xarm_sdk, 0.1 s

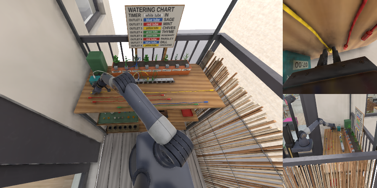R 543 561 16, -4 71 -71, -100 -5 1, 18. Base. Camera 13 151 697, 58 -3 -81, -4 -100 0
arm.set_servo_cartesian([543.3, 560.9, 15.6, 179.3, 45.1, -87.9])
arm.set_gripper_position(140)
base.move(0.0, 0.0, 0.0)

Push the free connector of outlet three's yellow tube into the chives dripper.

arm.set_servo_cartesian([542.7, 560.5, 13.1, 179.3, 45.0, -87.4])
arm.set_gripper_position(141)
base.move(0.0, 0.1, 0.0)
